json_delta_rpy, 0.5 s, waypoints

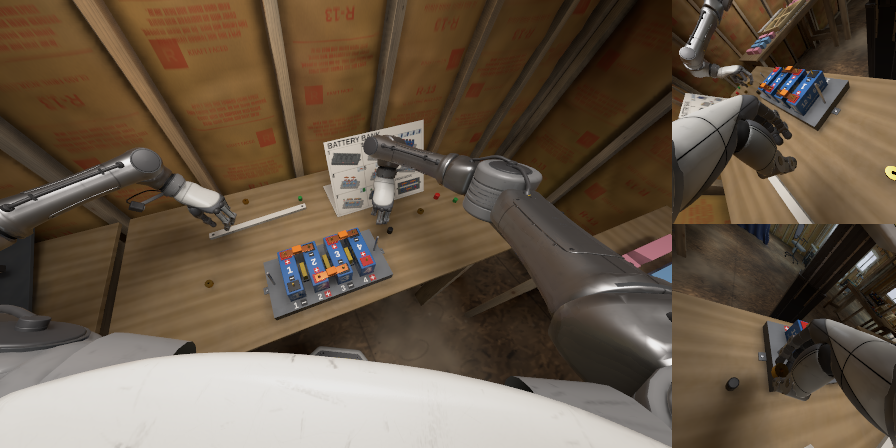R 619 -110 117, 0 0 -100, -99 11 0, 17, tips 16 33 134, 25 68 135, 6 66 135, -11 47 60. L 485 401 193, 0 0 -100, -3 100 0, 28, tips 15 -28 135, 26 -73 135, 6 -72 135, -11 -43 71. Base. Head 5 55. Camera 129 9 761, 57 5 -82, 9 -100 0

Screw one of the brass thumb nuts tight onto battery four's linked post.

{"right": {"position": {"x": -33.3, "y": 47.8, "z": 27.1}, "rotation": {"roll": -0.2, "pitch": -0.1, "yaw": 34.7}, "grip": 0.02, "thumb": {"thumb_x": -1.9, "thumb_y": 10.1, "thumb_z": -3.3}, "index": {"index_x": -1.0, "index_y": -6.5, "index_z": -1.8}, "middle": {"middle_x": 0.2, "middle_y": -3.2, "middle_z": -1.1}, "ring": {"ring_x": 0.0, "ring_y": -0.7, "ring_z": 0.3}}, "left": {"position": {"x": 0.1, "y": 0.1, "z": -0.1}, "grip": 0.28, "thumb": {"thumb_x": 0.2, "thumb_y": -0.1, "thumb_z": -0.5}, "middle": {"middle_x": 0.0, "middle_y": -0.1, "middle_z": 0.0}, "ring": {"ring_x": 0.0, "ring_y": 0.0, "ring_z": -0.3}}, "head": {"pan": 0.1, "tilt": 0.0}}
